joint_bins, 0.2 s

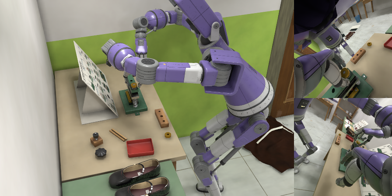R joints 104 72 -68 113 116 -74 -53, 420 -221 142, 0 0 -100, 0 100 0, 49, tips 15 15 124, 24 79 126, 7 79 126, -10 40 66. L joints 129 12 -97 70 130 -108 -121, 464 24 164, 0 0 -100, 100 -4 0, 39, tips 15 -19 125, 24 -74 125, 7 -74 125, -10 -40 66. Torso joints 366. Base. Camera 335 1490 1155, 4 -80 -59, -100 -2 -3

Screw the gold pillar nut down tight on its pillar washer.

128 128 128 128 128 128 128 131 128 128 128 128 128 128 128 128 128 128 128 128 128 153 130 149 140 171 195 104 128 128 128 128 128 128 128 128 128 128 128 128 128 128 128 128
